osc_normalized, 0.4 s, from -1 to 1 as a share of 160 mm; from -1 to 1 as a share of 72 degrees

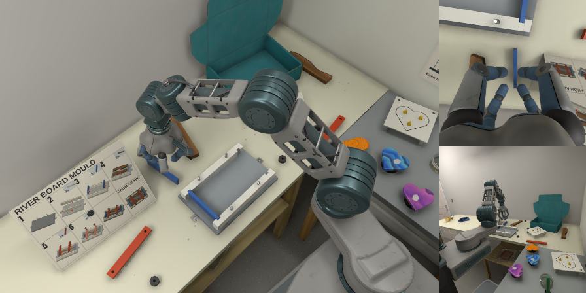R 641 191 91, 5 2 -100, 53 85 5, 35, tips 0 -27 157, 27 0 158, 0 27 157, -27 0 157. Base. Camera 67 435 1049, 44 -34 -83, -62 -78 -1

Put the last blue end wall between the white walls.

[0.034, 0.048, -0.101, -0.015, 0.036, 0.009, 0.56, 0.000, 0.000, 0.000, 0.000, 0.000, 0.000, 0.000, 0.000, 0.000, 0.000, 0.000, 0.000, 0.000, 0.000, 0.000]
